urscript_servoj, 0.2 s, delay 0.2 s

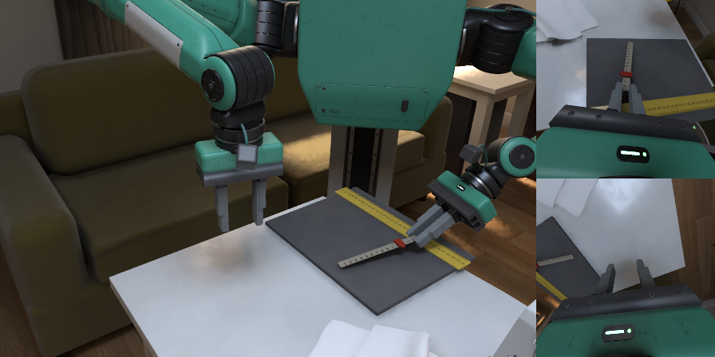R joints 119 34 -121 99 -69 74 26, 596 -180 145, 0 -1 -100, 50 -87 1, 40. L joints 70 62 -96 138 -144 33 -144, 438 96 38, 41 -69 -59, -87 -50 -1, 13. Torso joints 500. Camera 1181 -32 543, -86 -16 -48, -18 98 0
servoj([2.0708, 0.5975, -2.1173, 1.7293, -1.1980, 1.2840, 0.4462]) # right
rq_move(162) # right
servoj([1.2130, 1.0826, -1.6766, 2.4162, -2.5104, 0.5764, -2.5140]) # left
rq_move(224) # left
set_torso([0.500])

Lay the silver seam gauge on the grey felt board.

servoj([1.2511, 1.0544, -1.7125, 2.4028, -2.4318, 0.6474, -2.5532]) # left
rq_move(189) # left
